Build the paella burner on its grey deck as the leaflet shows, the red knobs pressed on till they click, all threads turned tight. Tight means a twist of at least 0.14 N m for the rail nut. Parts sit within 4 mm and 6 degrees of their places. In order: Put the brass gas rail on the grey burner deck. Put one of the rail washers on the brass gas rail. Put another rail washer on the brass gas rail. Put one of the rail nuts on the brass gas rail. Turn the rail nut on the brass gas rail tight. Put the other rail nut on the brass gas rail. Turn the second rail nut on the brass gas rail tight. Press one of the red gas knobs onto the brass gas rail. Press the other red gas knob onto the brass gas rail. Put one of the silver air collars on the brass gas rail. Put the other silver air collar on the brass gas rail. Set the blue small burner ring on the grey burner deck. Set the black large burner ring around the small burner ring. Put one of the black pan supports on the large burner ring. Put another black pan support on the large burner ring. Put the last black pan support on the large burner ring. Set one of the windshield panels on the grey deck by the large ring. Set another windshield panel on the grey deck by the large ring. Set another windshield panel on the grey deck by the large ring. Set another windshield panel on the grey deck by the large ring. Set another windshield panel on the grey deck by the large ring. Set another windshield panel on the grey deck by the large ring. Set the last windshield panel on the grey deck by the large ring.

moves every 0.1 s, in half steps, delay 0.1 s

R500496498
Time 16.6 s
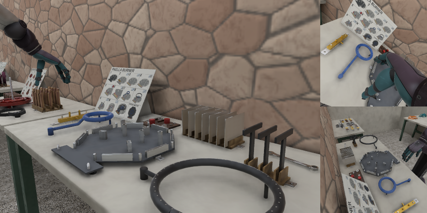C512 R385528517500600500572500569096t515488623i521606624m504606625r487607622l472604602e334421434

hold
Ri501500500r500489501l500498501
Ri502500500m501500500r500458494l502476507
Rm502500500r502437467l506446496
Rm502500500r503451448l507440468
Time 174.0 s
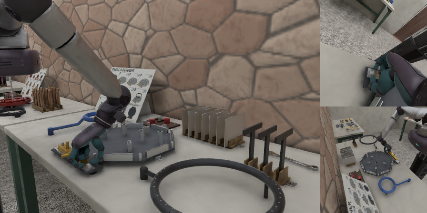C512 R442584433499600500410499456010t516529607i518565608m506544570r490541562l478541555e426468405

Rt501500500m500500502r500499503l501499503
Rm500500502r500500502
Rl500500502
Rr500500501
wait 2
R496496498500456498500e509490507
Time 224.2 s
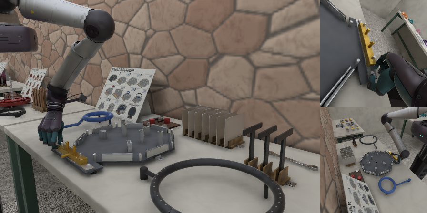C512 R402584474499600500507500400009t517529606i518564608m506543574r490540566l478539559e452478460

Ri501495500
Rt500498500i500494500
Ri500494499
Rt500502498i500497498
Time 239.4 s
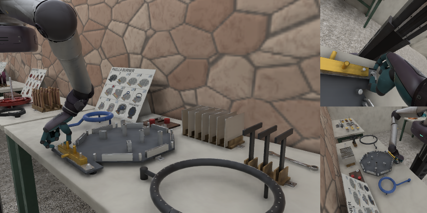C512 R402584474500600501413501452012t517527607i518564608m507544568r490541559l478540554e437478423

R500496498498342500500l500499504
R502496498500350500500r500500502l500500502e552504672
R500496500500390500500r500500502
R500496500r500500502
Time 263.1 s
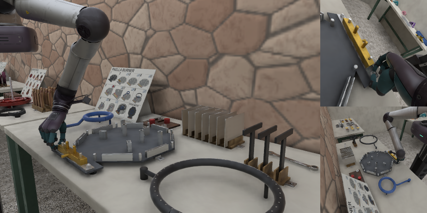C512 R402585474499600500473500404002t516534606i519557608m506544567r490540559l479539554e449478449

R496498500500548500500m500500497l500501498
R496498500500548500500
R496498500500548500500t506518489m500501499r499501499l500501499
R496498500500548500500
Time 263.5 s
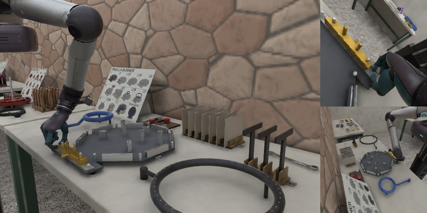C512 R403585474499600500449500414002t515534606i519557608m506544563r490541557l478541552e446478440

R498498500500546500500
R498500500500534500500r500502499
hold
hold
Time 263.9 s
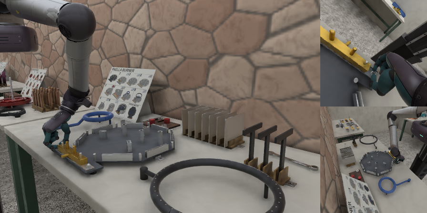C512 R402585474499600500430500428002t515534606i519557608m506545563r490542556l478541551e443478433

hold
hold
Rt504510495i501491495
Rt501500500i500499500
Rt500498500i500502500
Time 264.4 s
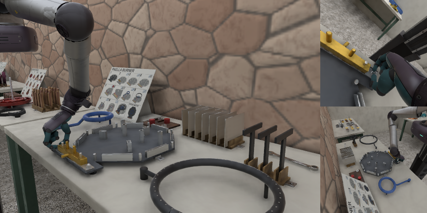C512 R402585474499600500428499431002t514534606i519557608m506545563r490543556l478542551e442478432

Rt500495502i500504500
Rt500494501i499507500m500499503r500499502l500499501
Rt502495500m500499506r500496503l500499504
Rt503500499m500500506r500499505l500499503
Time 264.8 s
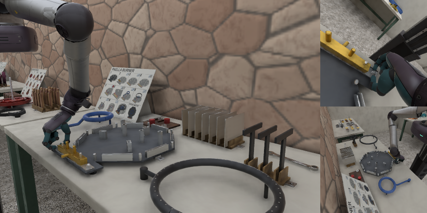C512 R402585474499600500427500431009t514529608i519562608m506545564r490543556l478541551e442478432

R498496500i499500499m500500506r500499504l501499505
Rm500500505r500501505l501500503
Rl500500503
Rm500500502r500500503l500500502
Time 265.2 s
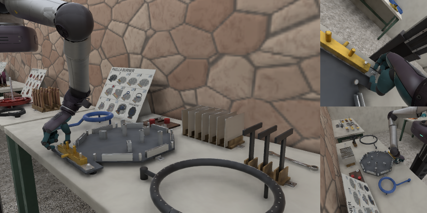C512 R402585474499600500427500431010t517529607i518564608m506544572r490541562l478540557e442478432

hold
Rm500500501r500500502
Rr500500501l501499501
hold
R498498498500484498500e505504512
R498498498500456498500
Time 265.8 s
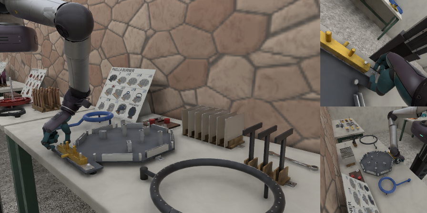C512 R402585474499600500427500431009t517530607i518564608m506543574r490541566l479539559e442478432

R498498498500446500500
R500498500500458500500
hold
hold
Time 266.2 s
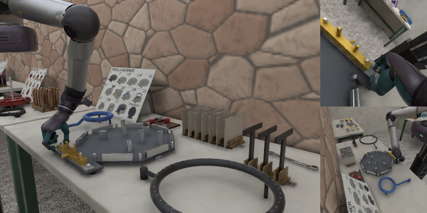C512 R402585474500600500445500417009t517530607i518564608m506543574r490541566l479539560e445478438

hold
hold
Rt500505500i500495500
hold
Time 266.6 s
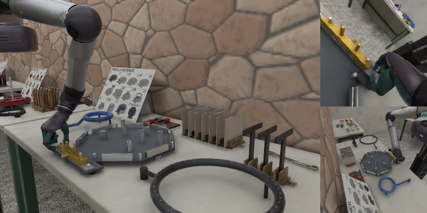C512 R402585474500600500447500415009t517530607i518564608m506543574r490541566l479539560e446478440

Ri500495500
Rt500498500i500495500
Ri500495500
Rt500499499i500499499
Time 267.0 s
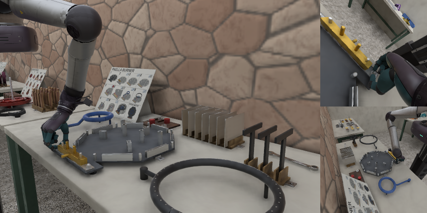C512 R402585474500600500447500415004t517532607i518558608m506543574r490541566l479539560e446478440

Rt501507496i501494496m500500499r500500499l500500499
Rt502514493i503488492m500500497r500500497l500500497
Rt502517491i503484490l501500497
Rm500500497r500500497
R498498500500508500500t502518490i504482489m500500497r500500497l501501497
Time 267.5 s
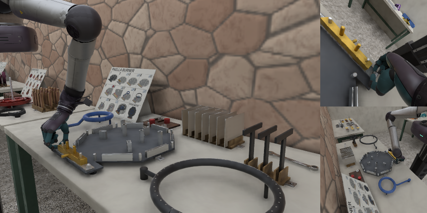C512 R402585474500600500447500415002t518534606i519557608m506544571r490541563l479539557e446478440

R498498498500520500500m500500497
R498498500500534500500m500500497r500500497l500500498
R498500500500544500500m500500497l500500498e475504450
R498500502500548500500m500500497r500501497l500500498
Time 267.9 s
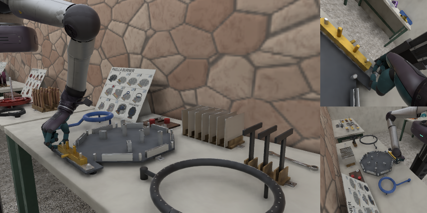C512 R403585474500600500441500419002t517534606i518557608m506544568r490541560l479540554e445478437

R496500502502548500500
R496500502502548500500m500501498l500501499
R496500502500550500500m500501498r499501499
R496500504500550500500
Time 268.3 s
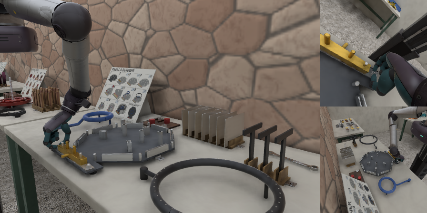C512 R403585474500600500423500436002t514534607i518558609m506544564r490541557l479540552e441478429

R496500504500550500500e458508448
R496500504502550500500t508518489r500501499l500501499
R497500506502552500500
R497500506502544500500
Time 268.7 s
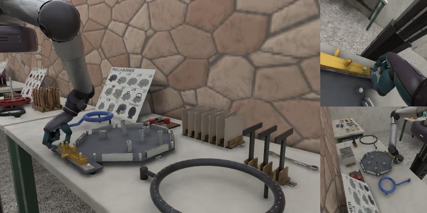C512 R403584474500600500409500458002t512534607i519558609m506545563r490542557l478541551e435478421

hold
hold
hold
R495500509500504500500
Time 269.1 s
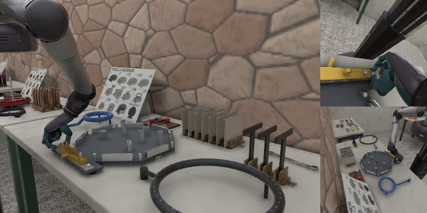C512 R403584473500600500403500475003t513534607i519557609m506545563r490543556l478542551e430478416

Rt509519488i504483488
hold
hold
Rt504510495i502491495
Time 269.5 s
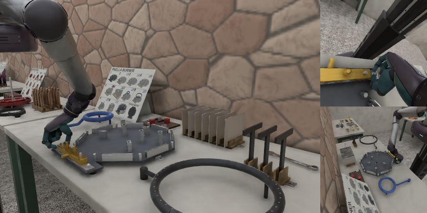C512 R403585473500600500403500476003t514533607i518557608m506545563r490543556l478542551e430478416

Rt499500500i500499500
Rt495497501i500503501
Rt495495501i499506501
Rt498494501i499508500m500499503r500499502l500499501
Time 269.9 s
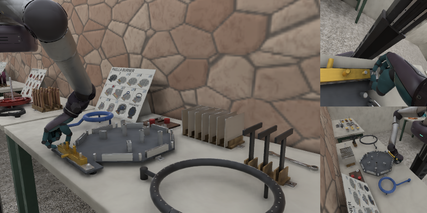C512 R403585474500600500403500477005t515532607i519558608m506545563r490543556l478542551e430478416

R498498502t501495499i499505499m500500506r500499504l501497503
Rt503500499m500499507l501498505
Rt503502499m500500506r500499506
Rm500500505l500500502
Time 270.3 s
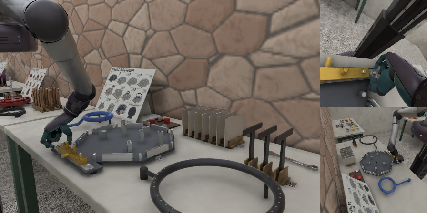C512 R402585474500600500403500477011t516528607i518564608m506544570r490542560l479539555e430478416

Rr500499505l500500502
Rt501501500m500500502r500500502
Rr500500502l500500502
hold
Rl501500502
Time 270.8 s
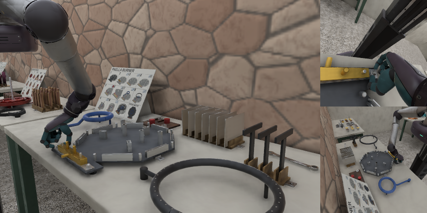C512 R403585474500600500403500477010t517530607i518565608m506543574r490540566l478539558e430478416

hold
R498498500500478500500
R498498500500438500500
R496498500500400500500e577500603
R498498498500376500500
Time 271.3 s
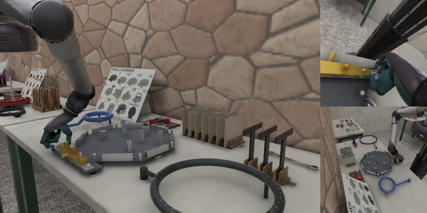C512 R402585474500600501408500461009t518530607i518565608m506543574r490540566l479539559e433478419

R498498498500390500500
R500496500500426498500
hold
hold
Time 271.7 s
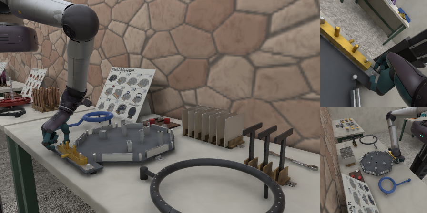C512 R402585474500600501442500419009t518530607i518565608m506543574r490540566l479539559e445478437

hold
R498498498
hold
Rt500505500i501495500
hold
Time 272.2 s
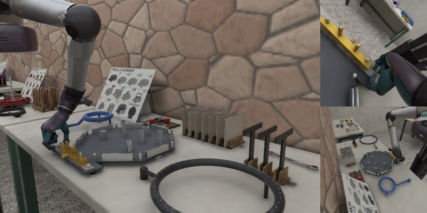C512 R402585474500600500444500417009t518530607i518565608m506543574r490540566l479539559e446478439

Ri500495500
Rt500497499i500495500
Ri500495500
Rt500498500i500499500
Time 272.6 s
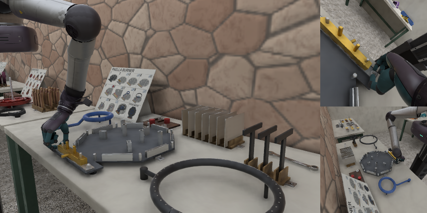C512 R402585474500600500444500417005t517532606i518558608m506544574r490540566l479539559e446478439

R498498500500500500500t500507497i501494496m500500499r500500498l500500499
Rt502514494i503488492m500500497r500500497l500500497
Rt502518491i504484489r500500497
Rm500500497r500500497l501501497
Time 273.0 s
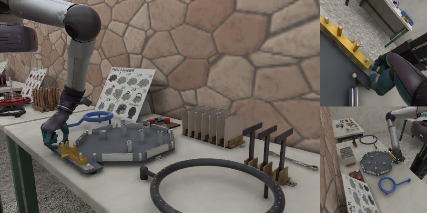C512 R402585474500600500444500417002t518533606i521557608m506544572r490540564l479539557e445478439

R500498498500508500500t501518490i501483489m500500497r500500497
R498498500500522500500t503518490m500500497r500500497l501501498e485504471
R498498500500534500500m500500497r500500497l500500498
R498498502500544500500m500500497l500500498
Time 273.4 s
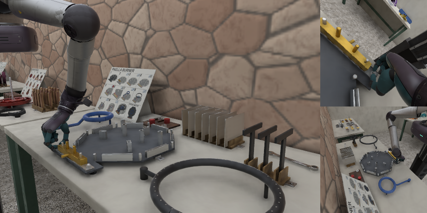C512 R402585474500600500439500420002t517534606i519557608m506544568r490540561l479540554e445478437

R498498502500546500500m500500497r500501497l500500498
R498498502500548500500
R498500502500548500500m500501498r500501498l500501499
R496500502500550500500e462506446
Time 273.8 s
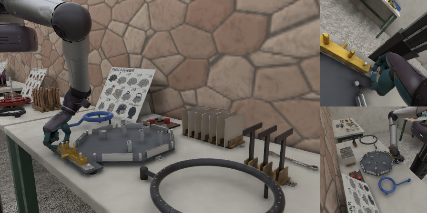C512 R403585474500600500422500437002t514534607i519557608m506544565r490541558l479540552e441478430

R496500504500550500500
R496500504502550500500t508518489m500501499r499501499l500501499
R496500504502550500500
R496500504502550500500
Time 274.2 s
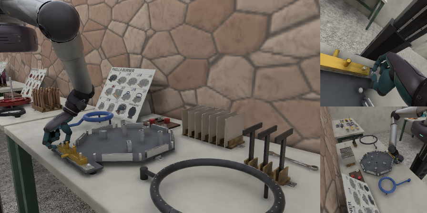C512 R403585474500600500409500459003t512534607i519558609m506545563r490542557l478542551e436478422

R497500506500542500500
R497500506500528500500
hold
hold
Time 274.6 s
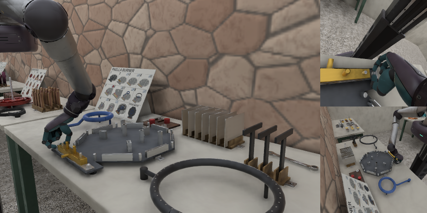C512 R403585474500600500402500479003t513534607i519558609m506546563r490542556l478542551e430478416

Rt509519488r500501499
hold
hold
Rt504510495i501491495
Rt499500500i500499500
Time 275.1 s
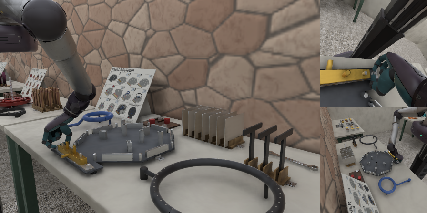C512 R403585474500600500402500480003t515533607i519557608m506546563r490543556l478542551e430478415

Rt499498500i500502500
Rt499495501i500505500
Rt500494500i499507499m500499503r500498502l500499501
Rt501496499i498506499m500499505r500497504l501497503
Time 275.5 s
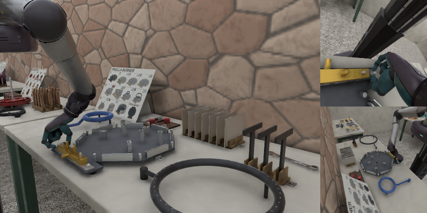C512 R402585475500600500402500480009t514530607i520561608m506545563r490543556l478542551e430478415

Rt502501499i498502500m500500506r500498506l500499504
Rt502502500i499500500m500500506l500499503
Rt502502500m500499505l500501504
Rm500499504r500500502l501499504
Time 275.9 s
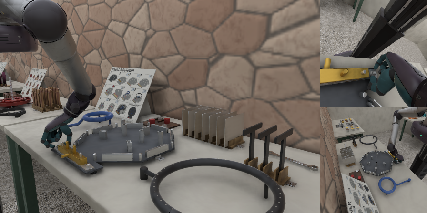C512 R402585475500600500402500480011t516529607i517565608m506544571r490540562l478540555e430478415

Rr500500502l501499504
Rr500500502
Rr500500502
Rr500500502
hold
R498490500
R498476500m500500501
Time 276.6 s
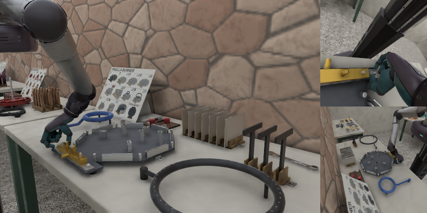C512 R402585475500600500402500480009t517530607i518565608m506544574r490540566l479539560e430478415

R498458500e497478486
R500438500
R498432500
R498440500
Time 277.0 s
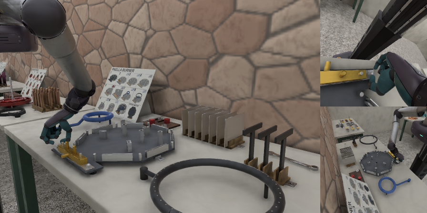C512 R402580475500600500402500480009t517530607i518565608m506543574r490540566l479539560e430475414

R498458498
R498476498
R498488500
hold
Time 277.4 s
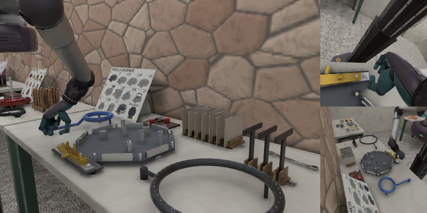C512 R402572474500600500402500480009t517530607i518565608m506543574r490540566l479539560e430470412

hold
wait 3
R500498502
hold
hold
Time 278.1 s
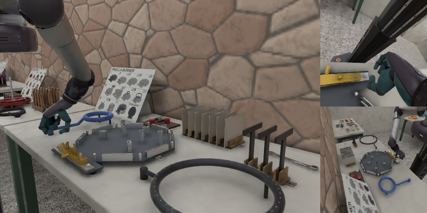C512 R402572475500600500402500480009t517530607i518565608m506543574r490540566l479539560e430470412

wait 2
Rt500499501i500501502
Rt501493509i499509511m499501509
Rt501481517i501523517m498514535
Rt501467515i504534513m499537547
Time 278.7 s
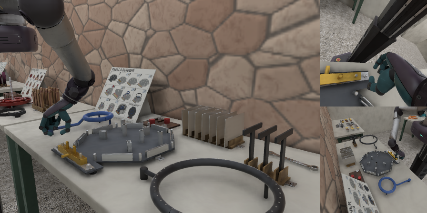C512 R403572475500600500402500480018t518525613i517572617m506543581r490540566l479539560e430470412

Rt500469507i504527504m501557536
Rt497479499i505512499m502542514
Rt497490498i504505499m501525501
Rm500511499
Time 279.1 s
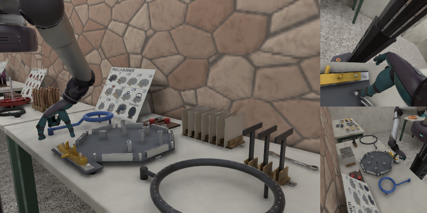C512 R403572475500600500402500480095t517490624i522603625m506598626r490540566l479539560e430470412

hold
hold
hold
R500482502500498500500t500512501i500489501m500487500
R507468509500492500500
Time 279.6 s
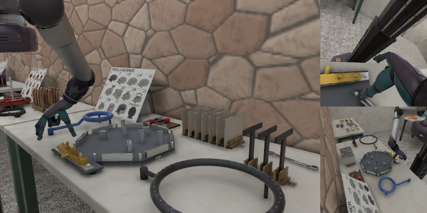C512 R403572475500600500402500480096t515488623i524605625m506606625r490540566l479539560e430470412

R525462526500478500500t500514501i500488500m500488500
R543462546500458500500t499513500i500489500m500488500e559492566
R567464569500438500500t500513500i500489500m500488500e583496606
R585462588500422500500t500512500i500489500m500488500e593496637
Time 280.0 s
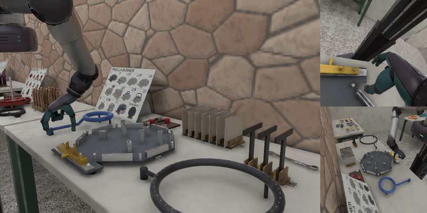C512 R407567479500600500406500467065t515507624i524587626m506587625r490540566l479539560e434468416

R595460601500412500500t500501500i499500500m500499500e593486657
R599456606500406500500t500509499i499496499m500496499r500500499l500500499e581478665
R600458608500404500500t500503500i500495500m500495500r500500501l501500500e567470664
R600462608500404498500t500504500i501495500m500496500r500500501l501500500e552466657
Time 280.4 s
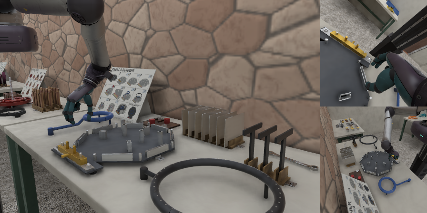C512 R422561494499600501431500428048t515517624i523580625m506579625r490540565l479539559e449466438

R600468608500404498500t500504500i500498500r500500501e538466651
R601474606500404498500t501517497i499493499m500493499r500500498l500501498e525468640
R601482606500404498500t500505500i500497500m500497500r500500499l499500500
R601490606500406498500t500495501i500500501m500500501l500500501
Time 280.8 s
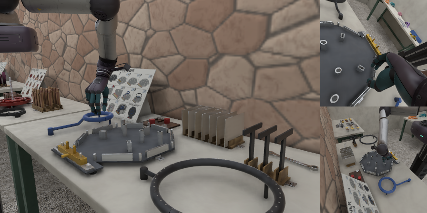C512 R439556511499600500477500403031t516527623i523573625m506573624r490540565l479539558e456461462

R601498606500404498500i501503501r500500501
R603504604500404498500
R603512604500404498500
R605518604502404498500e489492573
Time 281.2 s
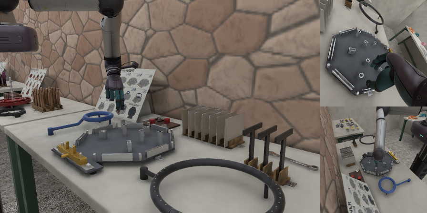C512 R455557528499600500528500404041t515519625i524575626m506575626r490540566l479539560e456456480

R605524604502404498500e488498564
R605528602502404500500e489502551
R603530600500404498500e489506545
R598530594502408498500e491512533
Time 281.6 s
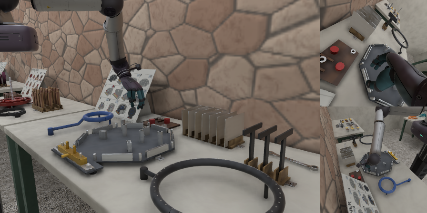C512 R471561545499600500572501431041t515519625i524575626m506575626r490540566l479539560e455455492

R585532582502422498500
R567536563502438498500
R544542540502458498500
R524544518
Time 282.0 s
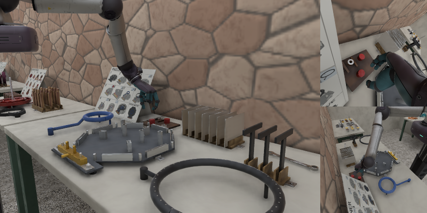C512 R484566558499600499594500465041t515519625i524575626m506575626r490540566l479539560e453457497

R510534503
R504520498
hold
hold
